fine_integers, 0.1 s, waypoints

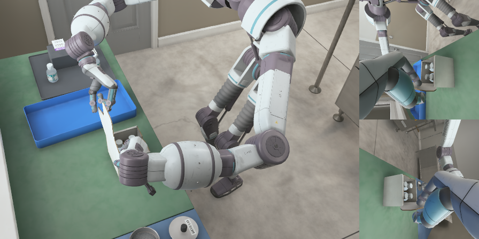R 726 65 195, 44 48 -76, -69 72 6, 10, tips 21 36 153, 24 77 155, 9 54 93. L 744 308 190, 34 -55 -76, 80 60 -7, 9, tips 21 -36 153, 24 -76 155, 9 -54 93. Base. Camera 1002 1073 1234, -36 -58 -73, -87 48 5
72606,6520,19529,-8966,23126,4082,956,2137,3580,15313,2365,7718,15515,863,5434,9314,74433,30845,19045,10897,22522,-4905,914,2105,-3571,15308,2351,-7648,15531,853,-5403,9266,0,0,0

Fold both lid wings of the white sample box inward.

72396,6626,19485,-8959,23112,4045,128,2142,4086,15314,2491,6939,15518,859,5438,9329,74314,30769,18895,10782,22539,-4925,90,2121,-4068,15310,2471,-6865,15535,846,-5421,9350,-26,27,0
